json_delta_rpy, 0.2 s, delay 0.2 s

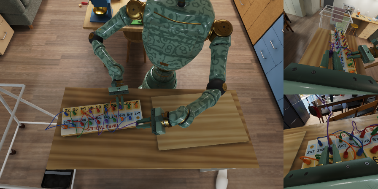R 551 -158 964, 78 40 -48, 46 -89 1, 12. L 656 -12 1106, 29 -82 -50, -94 -34 0, 13. Base. Camera 877 43 1849, -45 -11 -89, -32 95 4

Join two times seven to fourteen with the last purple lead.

{"right": {"grip": 0.00}, "left": {"position": {"x": 2.1, "y": -0.5, "z": -5.5}, "grip": 0.00}}
